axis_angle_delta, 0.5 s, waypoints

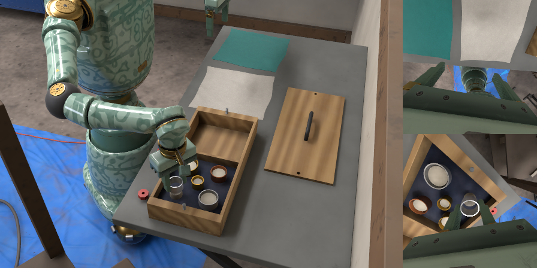R 545 -453 88, -1 1 -100, -47 -88 0, 39. L 382 153 207, 0 -1 -100, 1 -100 1, 110. Base. Camera 951 -1083 952, -34 65 -68, 89 45 -1

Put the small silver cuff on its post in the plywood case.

right position: 0.0 0.0 -3.2; rotation: -0.10 -0.99 0.11 0.2; gripper: 3.1
left position: 0.0 0.0 0.0
base: 0.0 0.0 0.0
